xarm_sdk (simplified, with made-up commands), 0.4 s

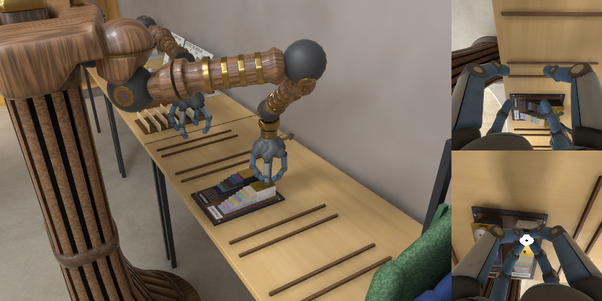R 566 -194 87, 0 0 -100, -66 -75 0, 22, tips 0 -21 179, 21 0 178, 1 21 179, -21 0 178. L 410 142 206, 0 0 -100, 73 68 0, 100, tips 0 60 179, 60 0 179, 0 -60 179, -60 0 179. Base. Camera -183 -1224 928, 42 76 -49, 86 -50 -4
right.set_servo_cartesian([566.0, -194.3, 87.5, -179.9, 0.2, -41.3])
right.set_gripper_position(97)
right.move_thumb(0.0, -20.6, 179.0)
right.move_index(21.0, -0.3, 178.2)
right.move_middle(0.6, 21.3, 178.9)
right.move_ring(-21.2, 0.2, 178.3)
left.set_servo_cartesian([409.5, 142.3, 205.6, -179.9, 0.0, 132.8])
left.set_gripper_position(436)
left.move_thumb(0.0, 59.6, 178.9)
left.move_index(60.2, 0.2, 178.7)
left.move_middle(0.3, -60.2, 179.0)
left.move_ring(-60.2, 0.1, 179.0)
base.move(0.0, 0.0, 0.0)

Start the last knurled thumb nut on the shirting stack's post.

right.set_servo_cartesian([566.2, -194.3, 86.7, -180.1, 0.2, -75.5])
right.set_gripper_position(32)
right.move_thumb(-1.0, -6.9, 172.0)
right.move_index(4.1, 0.3, 169.2)
right.move_middle(-0.9, 0.8, 168.0)
right.move_ring(-2.7, -1.1, 168.5)
left.set_servo_cartesian([409.6, 142.3, 205.5, -179.9, 0.0, 132.8])
left.set_gripper_position(437)
left.move_thumb(0.0, 59.7, 178.9)
left.move_index(60.4, 0.3, 178.9)
left.move_middle(0.0, -60.3, 179.2)
left.move_ring(-60.2, -0.5, 179.3)
